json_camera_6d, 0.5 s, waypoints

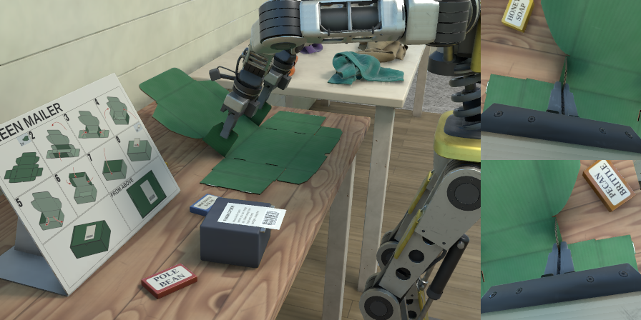R 58 -162 1710, -38 77 51, 39 -37 84, 2. L -35 -70 1502, -37 77 51, 39 -37 84, 2. Base. Camera 612, 0 -92 -40
{"right": {"position": [0.058, -0.162, 1.710], "rotation": [-0.839, -0.521, 0.157, 0.388, -0.369, 0.845], "gripper": 0.002}, "left": {"position": [-0.035, -0.070, 1.502], "rotation": [-0.843, -0.512, 0.161, 0.387, -0.371, 0.844], "gripper": 0.002}, "base": [0.000, 0.000, 0.000]}

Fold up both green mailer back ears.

{"right": {"position": [0.082, -0.152, 1.704], "rotation": [-0.633, -0.773, -0.045, 0.393, -0.370, 0.842], "gripper": 0.000}, "left": {"position": [-0.012, -0.060, 1.496], "rotation": [-0.636, -0.771, -0.040, 0.390, -0.366, 0.845], "gripper": 0.000}, "base": [0.000, 0.000, 0.000]}
